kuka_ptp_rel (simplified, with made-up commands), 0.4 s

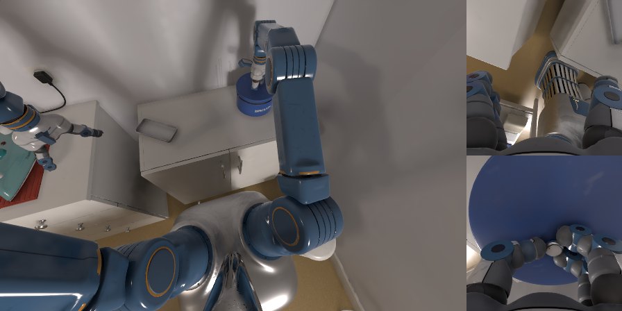R joints -1 59 -26 49 3 70 21, 626 -304 928, 0 0 -100, 82 -57 0, 9, tips 0 -9 106, 16 22 109, -16 23 109. L joints -6 11 -27 103 -16 61 104, 400 369 1052, 0 0 -100, 48 -88 0, 115, tips 0 72 116, 15 -71 117, -15 -71 117. Torso joints 154. Camera 41 -18 1468, 43 -13 -90, -28 -96 0

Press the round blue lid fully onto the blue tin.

R: PTP_REL {A1 0.29, A2 0.14, A3 0.04, A4 0.03, A5 0.02, A6 -0.25, A7 -0.21}
R: GRIP(0.0)
